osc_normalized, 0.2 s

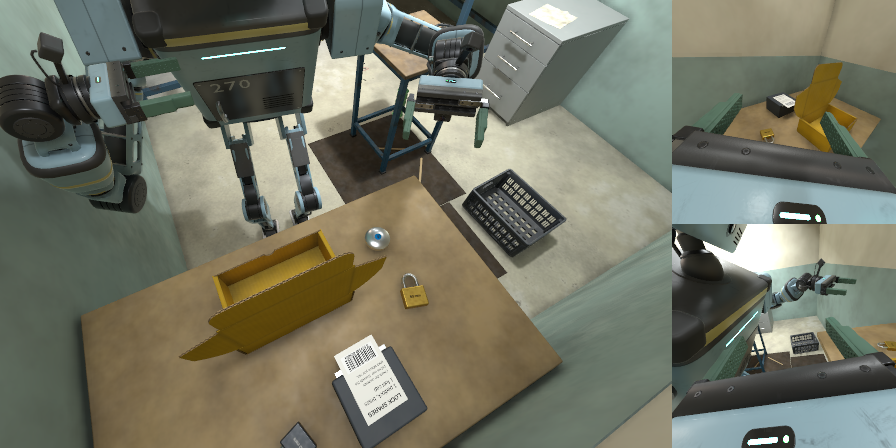R 297 -116 309, -20 98 -7, 97 20 10, 110. L 480 302 265, 87 -49 -7, -50 -86 -12, 110. Base. Camera 806 13 638, -47 15 -87, 26 96 2

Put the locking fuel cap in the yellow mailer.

[0.000, 0.000, 0.000, 0.000, 0.000, 0.000, -1.00, 0.000, 0.000, 0.000, 0.000, 0.000, 0.000, -1.00, 0.039, 0.195, -0.052]
